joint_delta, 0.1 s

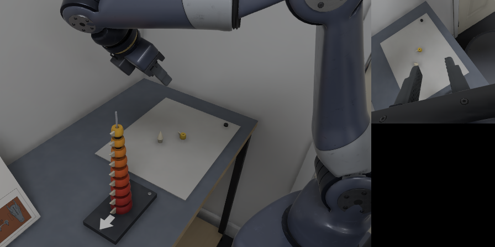R joints -44 31 67 -34 106 -56, 436 194 340, 9 -65 -75, -99 -12 -1, 38. Torso joints 466. Base. Camera -69 516 661, 62 -51 -60, -58 -81 8

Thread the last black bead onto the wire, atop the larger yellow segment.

R568510530515479541500 B500500500
